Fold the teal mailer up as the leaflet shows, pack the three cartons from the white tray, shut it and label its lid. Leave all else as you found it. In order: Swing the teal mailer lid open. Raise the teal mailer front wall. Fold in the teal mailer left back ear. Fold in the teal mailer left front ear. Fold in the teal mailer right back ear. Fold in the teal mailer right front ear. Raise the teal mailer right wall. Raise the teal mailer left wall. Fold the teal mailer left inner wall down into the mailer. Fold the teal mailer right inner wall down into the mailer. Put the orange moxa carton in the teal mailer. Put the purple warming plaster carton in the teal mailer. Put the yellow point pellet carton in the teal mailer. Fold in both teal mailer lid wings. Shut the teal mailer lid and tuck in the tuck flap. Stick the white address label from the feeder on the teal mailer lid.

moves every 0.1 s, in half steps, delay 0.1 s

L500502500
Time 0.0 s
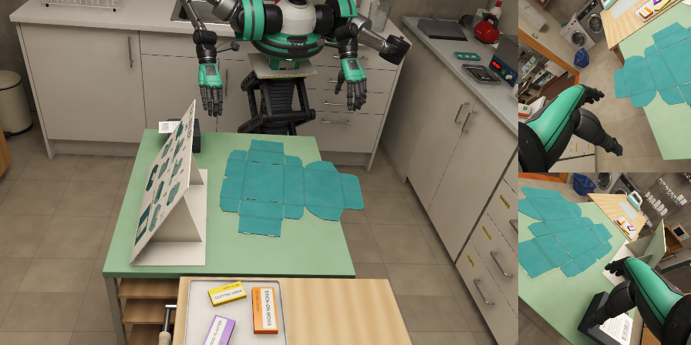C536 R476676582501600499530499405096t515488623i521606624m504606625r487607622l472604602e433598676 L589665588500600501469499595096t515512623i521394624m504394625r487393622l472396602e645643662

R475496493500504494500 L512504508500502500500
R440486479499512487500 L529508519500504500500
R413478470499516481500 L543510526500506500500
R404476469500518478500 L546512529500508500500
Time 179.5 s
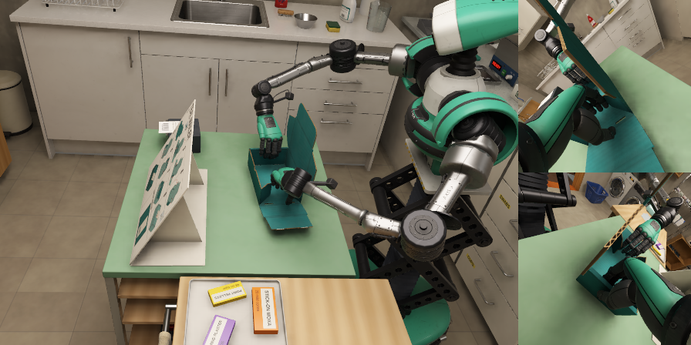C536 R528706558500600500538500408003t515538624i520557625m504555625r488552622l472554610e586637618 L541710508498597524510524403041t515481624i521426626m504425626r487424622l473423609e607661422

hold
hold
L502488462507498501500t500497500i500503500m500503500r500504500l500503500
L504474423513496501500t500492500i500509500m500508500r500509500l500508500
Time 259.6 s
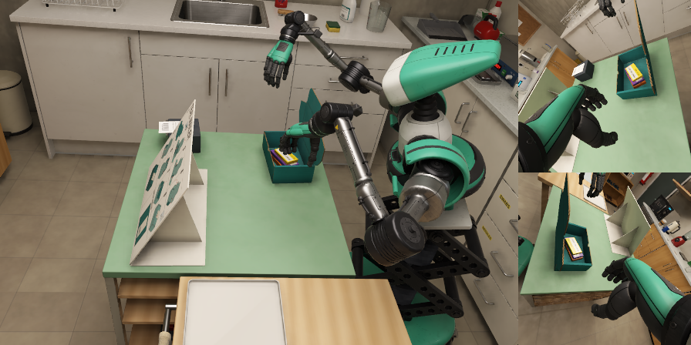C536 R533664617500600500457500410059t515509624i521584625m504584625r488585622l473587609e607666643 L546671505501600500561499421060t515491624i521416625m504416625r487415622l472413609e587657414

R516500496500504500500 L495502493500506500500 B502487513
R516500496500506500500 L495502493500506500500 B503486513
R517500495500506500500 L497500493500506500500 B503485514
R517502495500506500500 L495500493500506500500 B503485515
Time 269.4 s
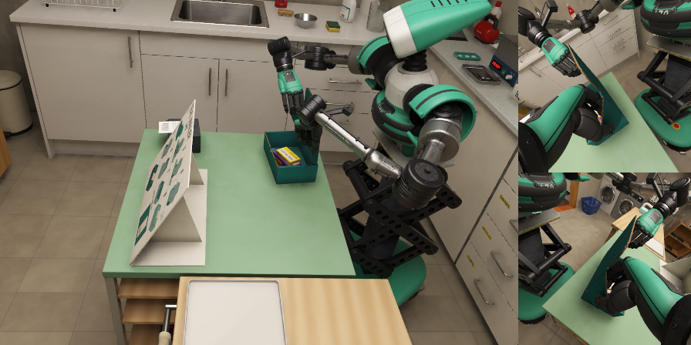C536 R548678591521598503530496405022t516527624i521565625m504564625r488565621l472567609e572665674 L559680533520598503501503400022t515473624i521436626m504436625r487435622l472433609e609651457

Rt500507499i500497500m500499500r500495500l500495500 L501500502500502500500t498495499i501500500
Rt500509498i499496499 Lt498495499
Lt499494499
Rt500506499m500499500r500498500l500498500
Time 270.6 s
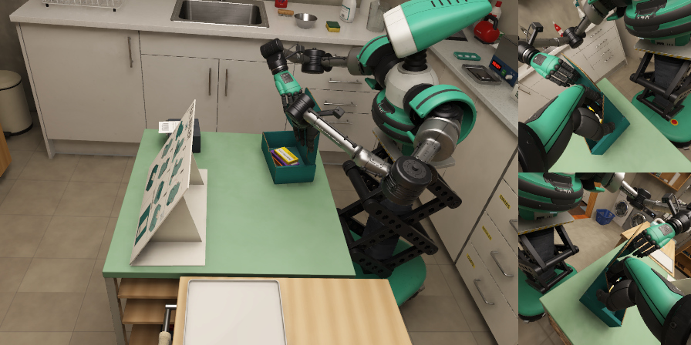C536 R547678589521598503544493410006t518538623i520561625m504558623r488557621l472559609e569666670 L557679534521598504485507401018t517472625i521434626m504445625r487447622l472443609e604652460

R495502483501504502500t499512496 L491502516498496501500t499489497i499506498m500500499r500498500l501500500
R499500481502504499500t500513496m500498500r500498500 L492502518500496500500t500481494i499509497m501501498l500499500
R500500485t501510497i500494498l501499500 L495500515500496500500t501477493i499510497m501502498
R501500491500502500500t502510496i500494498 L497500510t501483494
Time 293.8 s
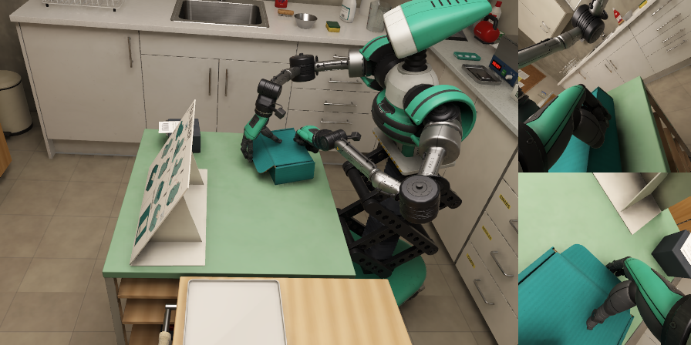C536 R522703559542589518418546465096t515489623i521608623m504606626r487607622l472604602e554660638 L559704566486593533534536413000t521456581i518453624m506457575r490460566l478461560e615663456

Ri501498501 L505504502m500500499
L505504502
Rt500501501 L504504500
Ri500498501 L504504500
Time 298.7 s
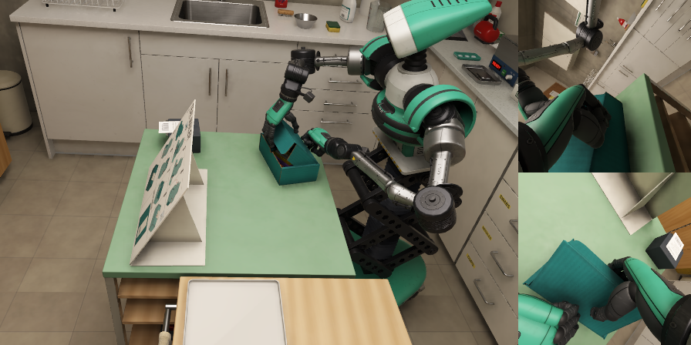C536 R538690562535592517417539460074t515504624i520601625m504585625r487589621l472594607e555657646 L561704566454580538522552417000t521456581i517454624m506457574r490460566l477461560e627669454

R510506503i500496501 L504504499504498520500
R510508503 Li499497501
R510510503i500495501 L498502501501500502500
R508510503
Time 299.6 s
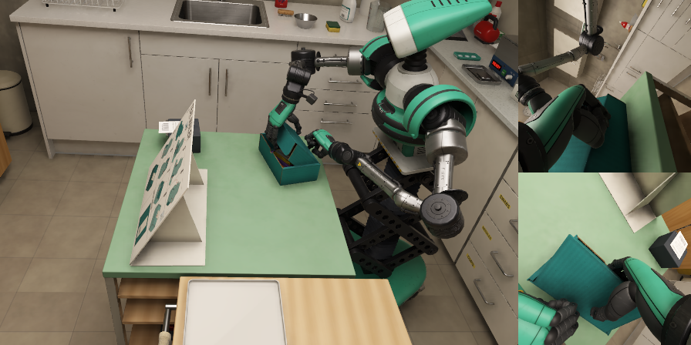C536 R541692563536592518418540459072t515504624i520598625m504585624r487589621l472594607e556658647 L562704566444573540516556419000t521455581i517452625m506457574r490460566l478461559e633674455

R500506500499500503500t500506500i501498501m500497501r500495500l500494502
R497508499496500506500r500495500l500496501
R497510499495500509500i500498500m500499500r500499500l499500500
R497510499495500509500t501513500i500493501m500498500l500501500
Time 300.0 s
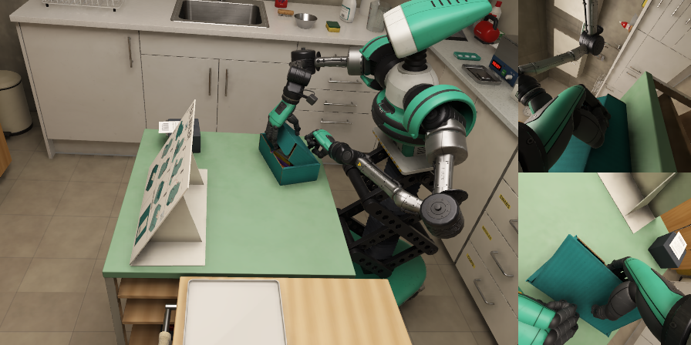C536 R540692563534592517417538459066t515508624i521597626m504582625r487584621l473589609e556659648 L562704566444573540516556419000t521455581i517452625m506457574r490460566l478461559e633674455

R497512499496500510500t501526497i500486501m500494499
R495514498496500510500t502535494i500483501m500492498l500499500e503500514
R495514498494500513500t502536494l500499500
R493514499493500514500t503533495i500491501m500496499r500494500l500499500 Li500501500
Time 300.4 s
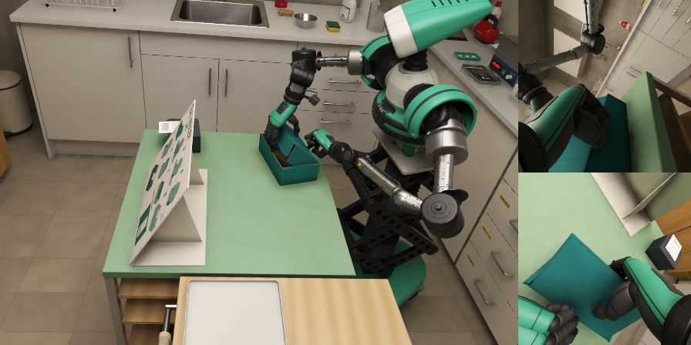C536 R540693562529594515415533458062t515508624i521591626m504579625r487585621l472589609e557659649 L562704566444573540516556419000t521455581i517451625m506457574r490460566l478461559e633674455

R494518500491500516500t503526496m500498499r500496500l500499500
R491518499491500516500t502523497i500494500m500499499r500499500 Li500501500
Rt502521498i500495500r500501500l500499500 Li500501500
R494520500i500496500
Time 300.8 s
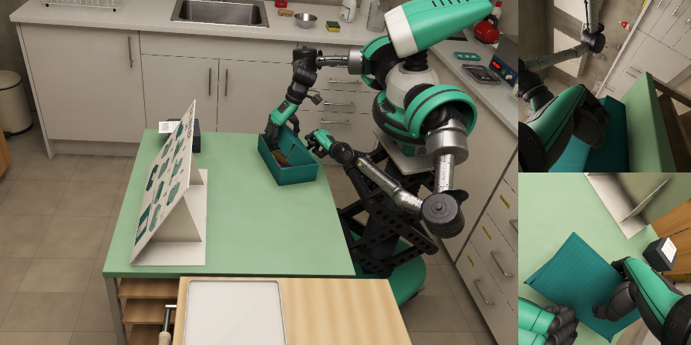C536 R539692562524596511414527457060t514509623i521588627m504579625r487584622l473587609e557658651 L562704566444573540516556419000t521455581i517451625m506457574r490460566l478461559e633674455

Rt502522499r500498500l500499500
L497502499
Rt502524498i500494500
R498520501497500510500t502527497i500492500m500497499
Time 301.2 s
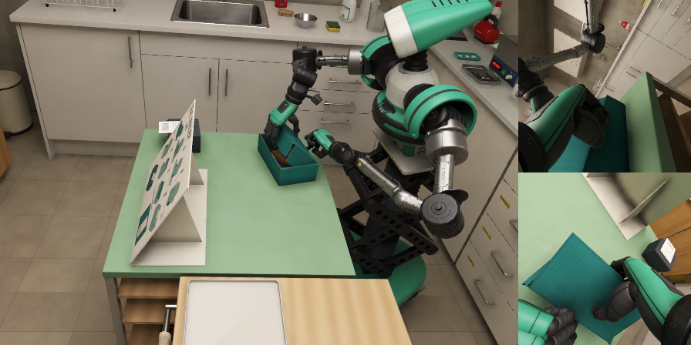C536 R539692562523597511414526457063t515507623i521590626m504580625r487585622l473586609e557659651 L562704566444573540516556419000t521455581i517452624m506457574r490460566l478461559e633674455

R496518501500500504500t503534495i500489500m500495499r501497500l500499500
R493512499503498497500t503534495i500489500
R488508498506498489500t503534495m500495499
R490502496509498484500t502526496i499490500m500495499r500499500l500501500
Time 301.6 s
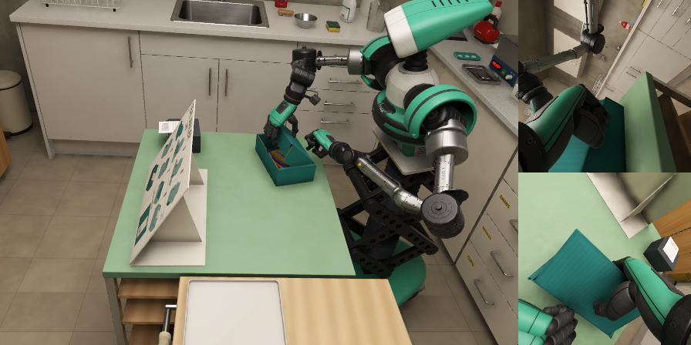C536 R539692562527595513415530457052t515515623i521587626m504578625r488583622l473585609e557658650 L562704566444573540516556419000t521455581i517452624m506457574r490460566l478461559e633674455

R492500497509500484500t502517497i499489500m500495498r500503500
R500500500507498486500t503519495i499482497m500486497r500496500l500499500
R507500501507498486500t503514497m500487498r500496500l500499500
R510500503507498486500t502509499i500493498m500493501r500497500
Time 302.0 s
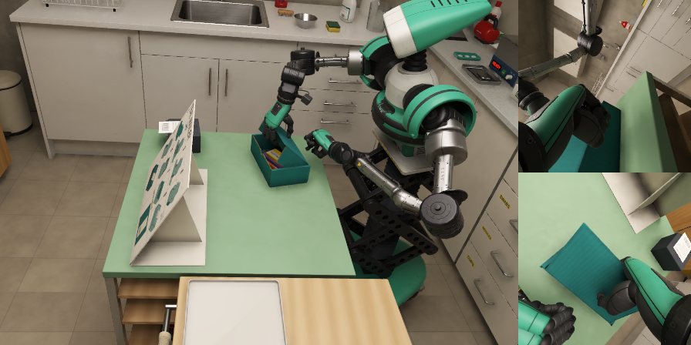C536 R539691562540589521421545459021t515534621i520573625m504567623r488581622l473585609e555657645 L562704566444573540517556419000t521455581i517452624m506457574r490460566l478461559e633674455

R510500503506498489500t501502501i501500500r500498500
R512502504505498491500t500499502i500502501m500499502
R512502504504498494500t500497502i500502501
R515502505504498494500m500498500
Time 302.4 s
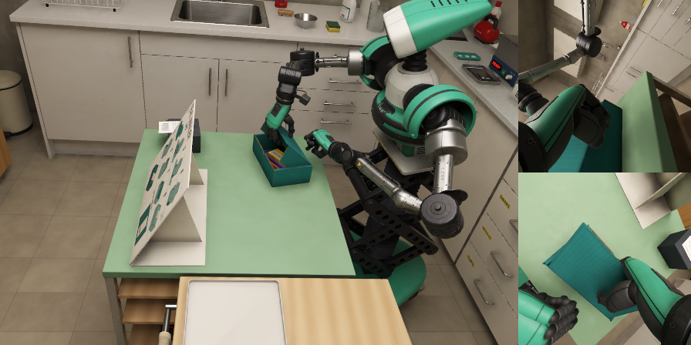C536 R541691562546585525425552460018t515535623i521572625m504564624r488578622l473585609e555657642 L562704566444573540517556419000t521455581i517452624m506457574r490460566l478461559e633674455

R512502504502498495500t500499500m500497500e499494503
R512502504t499499500e499488507
R510500504m500498500e499486509
R510500504t499500500i500501500e499486509
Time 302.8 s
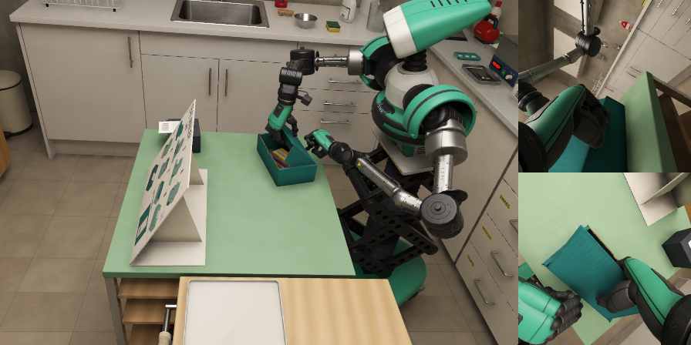C536 R544691563549583527427556460023t515530624i521573625m504563626r488578622l473585609e554656643 L562704566445573540517556419000t521455581i517452624m506457574r490460566l478461559e633674455

R510500503i500502500l500501500e500488506
Rt499500500i500501500
hold
Rt500501500
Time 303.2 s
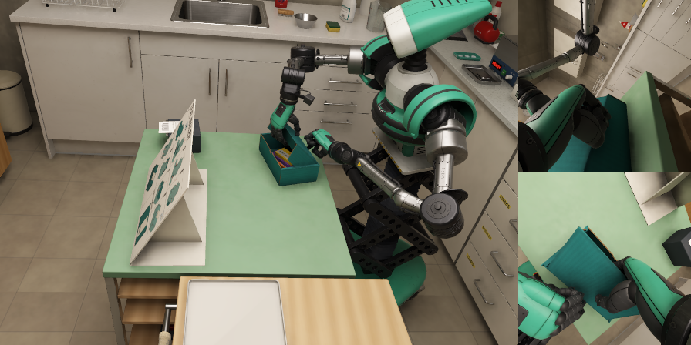C536 R545691564549583527427556460025t515529624i521575625m504564626r488578622l473586609e554654644 L562704566444573540517556419000t521455581i517452624m506457574r490460566l478461559e633674455

Rl500501500
R500502500t500501499m500499499
R496502500501504497500t500501500m500499500l500499500
R492500497503508492500t499500500m500501500l500499500
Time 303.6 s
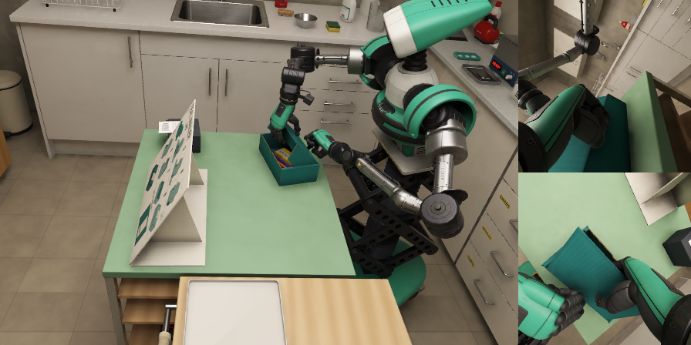C536 R545691564549583527427556460027t515528624i521575625m504564626r488578622l473587609e554654644 L562704566445573540517556419000t521455581i517452624m506457574r490460566l478461559e633674455

R487500494504508490500t500499500i500501500r500501500l500501500
R486500493504506490500t500499500i500503500m500501500r500503500l500501500
R485500495505502491500t500499500i500503500m500502500r500504500l500502500
R485498495504500494500t500498500i500505500m500504500r500505500l500505499e493484483
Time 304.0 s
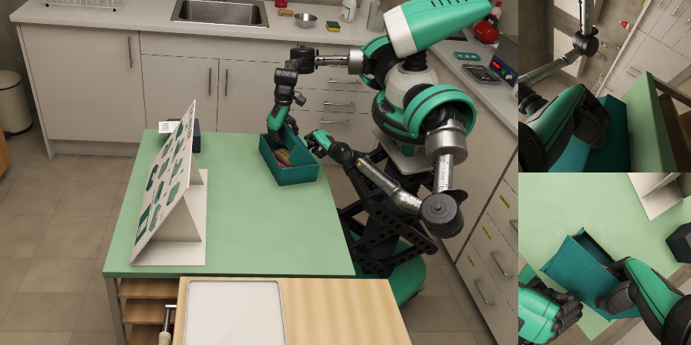C536 R543691563556578527429562466033t515523625i521577625m504566626r488580622l473587609e554654641 L562704566444573540517556419000t521455581i517452624m506457574r490460566l478461559e633674455

R485500495502500495500t500494499i500506500m500510499r500505500l500506498e496478489
R485500495501502497500t500494499i500505500m501511498r500502500l500503499e496480491
R485500495t500496499i500503500m501507499r500499500l500499500e497486493
R488502496501502502500t501499499m500501500r500499500l500499500
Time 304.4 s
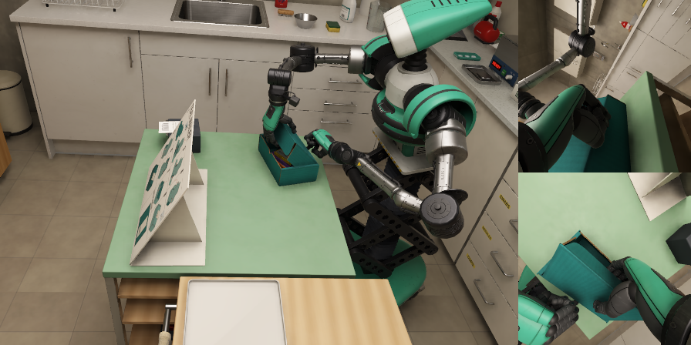C536 R540690562558576528431565467049t515516625i521584625m504577625r488584622l473591609e553651638 L562704566444573540517556419000t521455581i517452624m506457574r490460566l478461559e633674455

R488500496498502505500t501508499i500497500m500496500r500494500l499494500
R490500497497502508500t501518498i500492500m500494500r500491500l499501500
R492500497495500509500t502528495i500486499m500492499
R493500499495500509500t502529494i500485499l500499500
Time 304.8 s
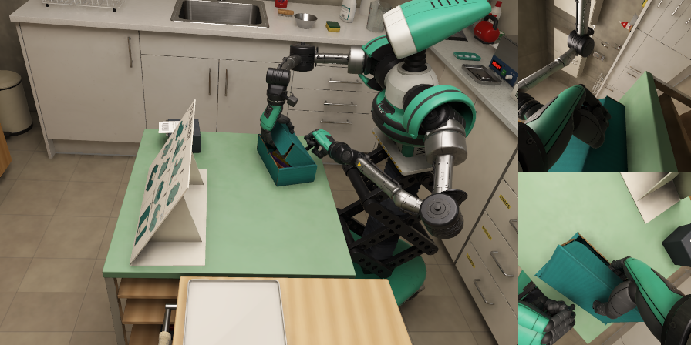C536 R537690561556578526429562467047t515517624i521583625m504573625r488577622l472588609e553650638 L562704566444573540517556419000t521455581i517452624m506457574r490460566l478461559e633674455

R493502499497500508500t502525495i500488499m500497499l500499500
Rt502520496i499493500m500501500
Rt501515497i500496500m500503500l500501500
Rt501512498i500498500
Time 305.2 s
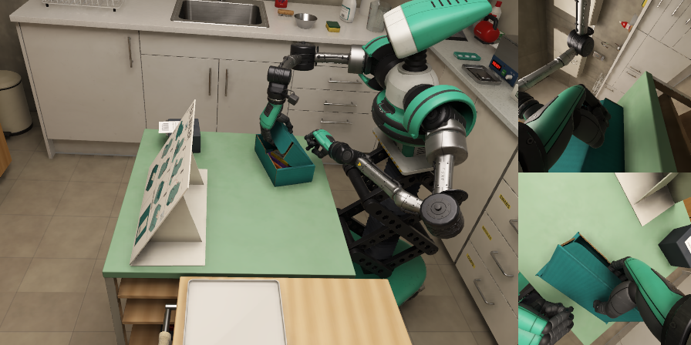C536 R536689561554580525427560466043t515518624i521580625m504570624r488575622l472588609e553649638 L562704566444573540517556419000t521455581i517452624m506457574r490460566l478461559e633674455

R498506501498500505500t501509499i500498500
R494504500489500522500t500504500i500499500m500499500
R488500498480500542500t500501500i500499500l500501500
R488500498480500542500t500502500i500499500m500499500r500501500l500502500
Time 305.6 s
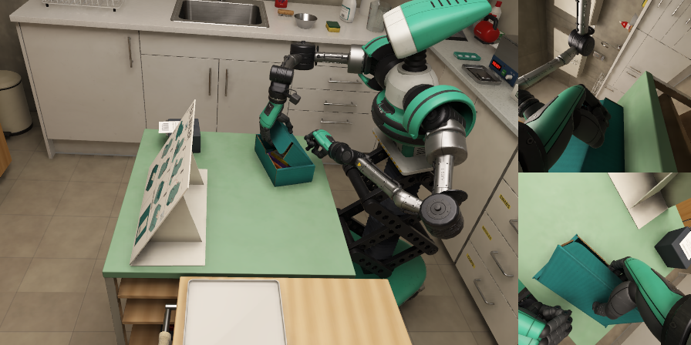C536 R535689560547586522422552464050t515512624i521583625m504572624r488575622l473588609e553649640 L562704566445573540517556419000t521455581i517452624m506457574r490460566l478461559e633674455

R491506499487500527500t499505500i500499500m500502500r500502500l500502499
R489510500491500516500t499508500i499500500m500503500r500503500l500502499
R491510499493500516500t499508500i500502500m500506500r500505500l499505498
R494508500493500520500t498504501i500508501m500515501r500513500l500506498
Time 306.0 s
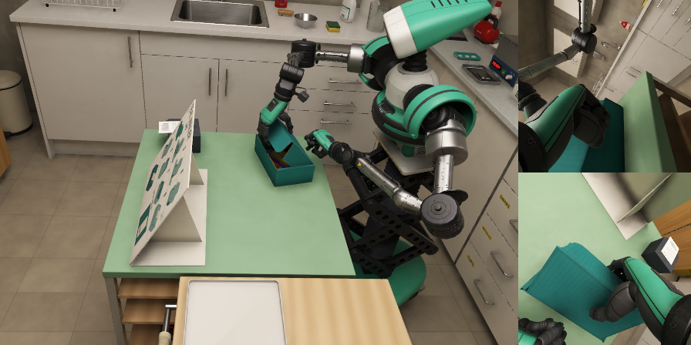C536 R532689559532594514415535460063t516502624i521587625m504574624r488578622l473589609e554649646 L562704566444573540517556419000t521455581i517452624m506457574r490460566l478461559e633674455

R494504502490500523500i500507501r500511500l500506497
R494504502489500522500t498507500i500504500l500506497
R497504503492500518500t498506501i500501500m500499500r500501500l499501500
Rt498511501i500494501m500496500r500496500l499493502
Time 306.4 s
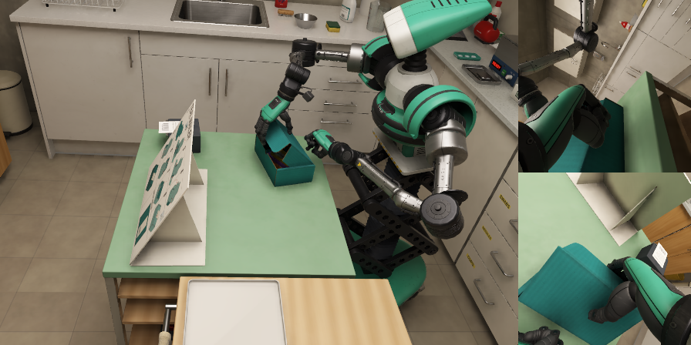C536 R531688559520598509411522459079t517499624i521598625m504588625r488590622l473594607e555650649 L562704566444573540517556419000t521455581i517452624m506457574r490460566l478461559e633674455

Rt498518501i500487502m500494500r500499500
Rt499527500i500484502m500494500r500498500l500495501
Rt499527500i500488501m500496499r500498500
Rt499525500i500492501m500498499
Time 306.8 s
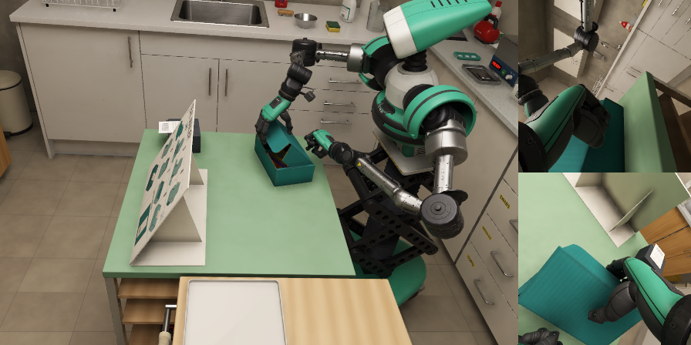C536 R531688559518598508411519459075t517498624i521593626m504583626r488588622l472589609e555650650 L562704566444573540517556419000t521455581i517452624m506457574r490460566l478461559e633674455

Rt499522500i500494500m500499499
Rt498521501i500495501
R498508501497500508500t499512501i500497501
R496508500496500512500t500502500i500499500m500499500r500499500l500499500
R493508499495500515500t500499500i500499500m500501500r500501500l500501500
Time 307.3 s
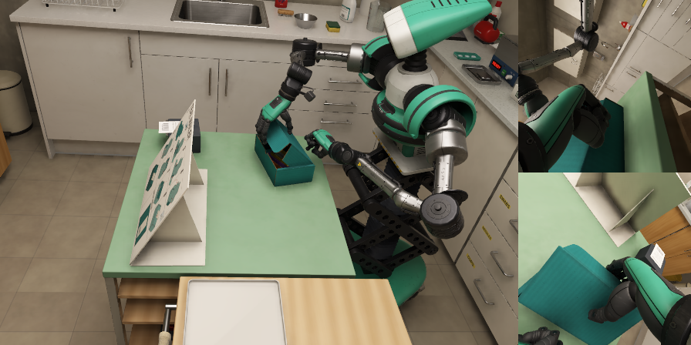C536 R531688559518598508411519459075t517498624i521594626m504583625r488587622l472589609e555650650 L562704566444573540517556419000t521455581i517452624m506457574r490460566l478461559e633674455

R493508499493500516500i500501500m500502500r500502500l500502500
Rt500501500m500502500r500503500l500501500e506498515
R500508500497500508500l501498501
R500508500l500499500
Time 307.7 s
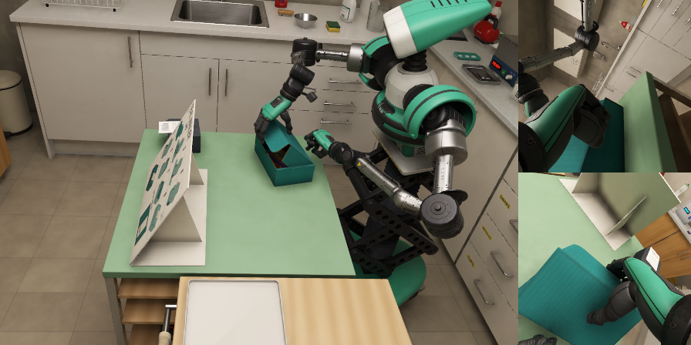C536 R529688559511599505410512459083t517494623i521597625m504586625r488590622l472591608e556650652 L562704566444573540517556419000t521455581i517452624m506457574r490460566l478461559e633674455

Rt499504501l500501500
Ri500497501
Rt499504501i500498501m500500499l500503499
R503506503500500500500t498502501i500500501m500508499r500507500l500507497
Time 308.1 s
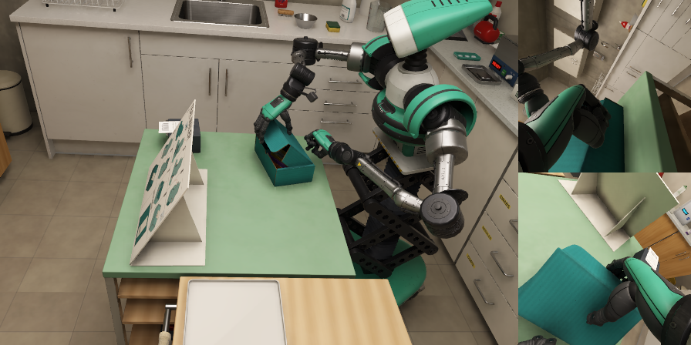C536 R529688558510599505410511459084t517492623i521597625m504586625r488591622l473591609e556649652 L562704566444573540517556419000t521455581i517452624m506457574r490460566l478461559e633674455

R508504503503500492500t498504502i500502501m500513500l500507497
R510500503506500489500t497505501i500502500m500513499
R507496501506498487500t498504501i500501500m500505500l499502499
R504496500504498490500t499504501i500498501m500495501r500496500l500496502
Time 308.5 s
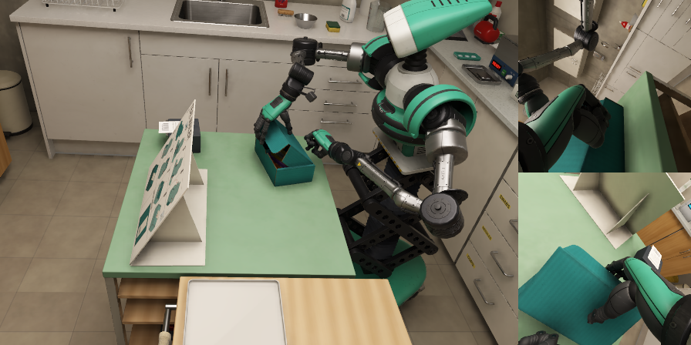C536 R530688559515599507410517459090t515495625i521601626m504598625r488597622l473598606e556649651 L562704566445573540517556419000t521455581i517452624m506457574r490460566l478461559e633674455

R500498500503500490500t500506501i500496501m500492501r500495500
R500502500504500494500t501506501i500495501
Rt501504500i500498500
R500502500500500500500
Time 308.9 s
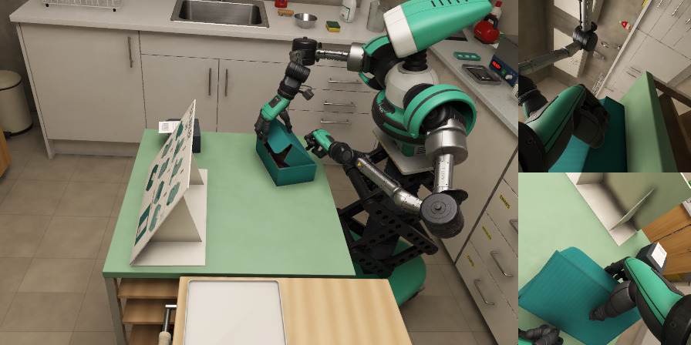C536 R531687559522597510412524459081t515499625i521597627m504593626r488593622l473595607e555648649 L562704566444573540517556419000t521455581i517452624m506457574r490460566l478461559e633674455

Rt500504501i500503499
Rt500505501i500503499l500499500
R495498498
R488496496
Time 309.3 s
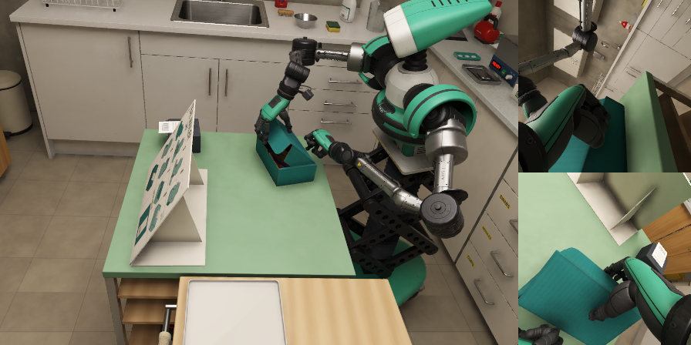C536 R531687559522597510412524459080t515499625i521596627m504592626r488593622l473594607e555648649 L562704566444573540517556419000t521455581i517452624m506457574r490460566l478461559e633674455

R487490494501502502500
R492482497499504503500i500502499
R501476497498504505500m500499500
R512476502498504505500t500504500i500502499m500498500
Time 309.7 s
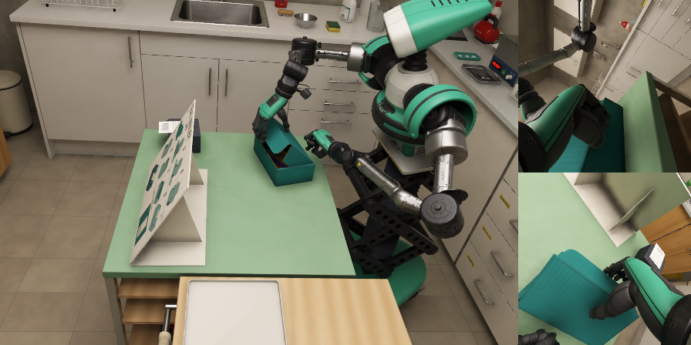C536 R529686558522597510411524460077t515501626i521595627m504592626r488593622l473593607e554647647 L562704566445573540517556419000t521455581i517452624m506457574r490460566l478461559e633674455

R517480504t500504500i500501499
R515486505t500504500i500501499r500499500
R510492503500502500500t500504500i500500499m500498500r500498500l500499501
R505498502t500493499i501510498m500497500l500497502
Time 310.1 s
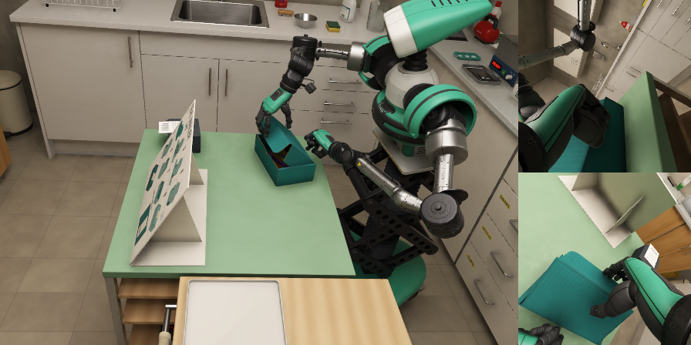C536 R531681559519598508410521462070t515506626i520591628m504591626r488592622l473593607e555646648 L562704566444573540517556419000t521455581i517452624m506457574r490460566l478461559e633674455

Rt500495498i501505497r500496500
Ri500500498
Rt500501499i500494498
Rt500504501i500501500m500498500
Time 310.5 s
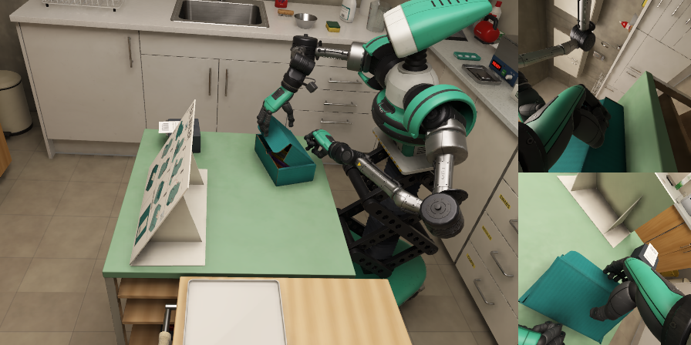C536 R532680559519598508409521463073t515503624i521594626m504588626r488589622l473590609e555646649 L562704566444573540517556419000t521455581i517452624m506457574r490460566l478461559e633674455

Rt501518500i500496501m500495499
Rt501528497i500490501m500492499
R502502499i500489500m500493499
R502504499t499487500i500500499m500503501
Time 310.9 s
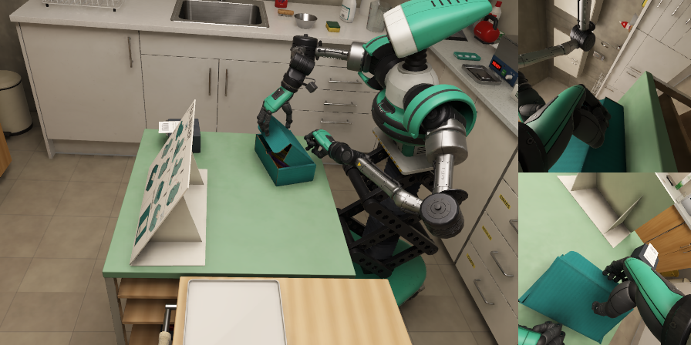C536 R532680559519598508410521463051t516520624i521588627m504584625r488588622l473590609e555646649 L562704566445573540517556419000t521455581i517452624m506457574r490460566l478461559e633674455

Rt499478502m500507501
Rt499480501i500504499m500507500
Rt500493500m500502500
Rm500499500
